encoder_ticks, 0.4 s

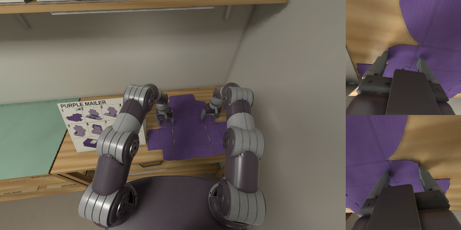R joints 8 61 10 64 6 46 -20, 571 -247 18, -1 8 -100, 13 -99 -8, 81. L joints -15 56 12 74 7 38 17, 533 46 17, 0 -7 -100, 12 -99 7, 81. Torso joints 708. Base. Head 0 52. Camera 20 -1 757, 61 0 -79, 0 -100 0
2143,2737,2163,2781,2118,2571,1820,81,1878,2681,2181,2891,2123,2476,2239,81,708,0,0,2048,2048,2640

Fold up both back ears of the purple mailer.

2129,2689,2166,2813,2121,2578,1833,80,1865,2656,2167,2891,2118,2511,2257,80,708,0,0,2048,2049,2640
